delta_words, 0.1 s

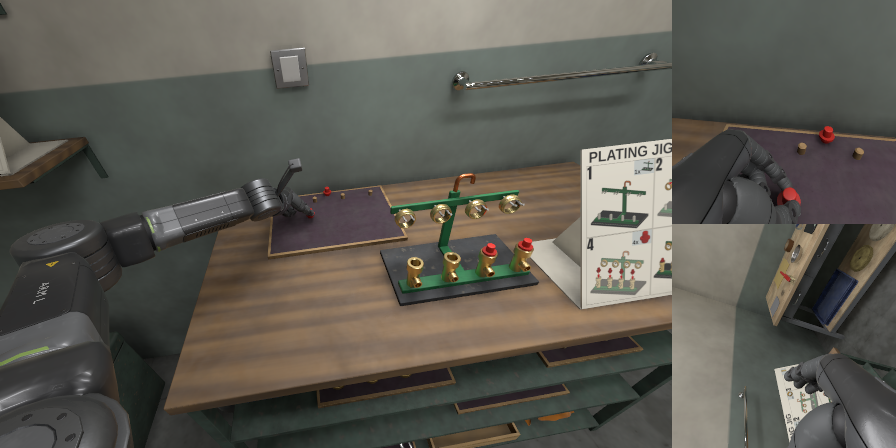R 412 -23 74, 16 -10 98, 90 43 -10, 96, tips 15 -12 123, 21 106 124, 4 106 125, -13 107 122, -28 104 102. L -106 452 649, 57 77 30, 47 0 -88, 1, tips 15 -36 124, 16 -61 125, 7 -44 71, -10 -40 63, -21 -39 57. Base. Head 33 32. Camera 1316, -4 61 79, 100 6 0

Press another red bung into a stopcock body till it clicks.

R right 0 L right 10 up 26 near 15 tipaway 0 close 1t501489496i502511496m500500498r500500498l500500498 B500500500 E499500
